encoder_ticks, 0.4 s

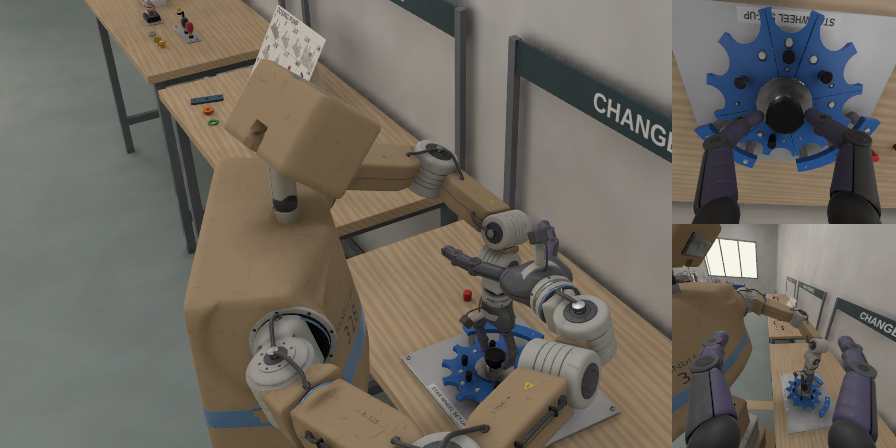R joints 107 56 -95 108 4 55 -167, 321 -87 638, -29 95 -7, 96 29 2, 126, tips 0 -74 146, 0 74 147. L joints 68 33 -93 84 -73 -17 81, 381 267 102, 0 0 -100, -53 85 0, 47, tips 0 32 146, 0 -31 147. Torso joints 735. Base. Camera 144 -1128 1365, -4 84 -55, 100 0 -7
3260,2683,969,3278,2092,2675,145,126,0,-74,146,0,74,147,2823,2426,990,3006,1220,1860,2965,47,0,32,146,0,-31,147,735,0,0,2048

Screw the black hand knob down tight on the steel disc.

3260,2683,969,3278,2093,2675,145,126,0,-74,146,0,74,147,2837,2427,964,3017,1233,1864,2813,35,0,26,146,0,-24,147,735,0,0,2048
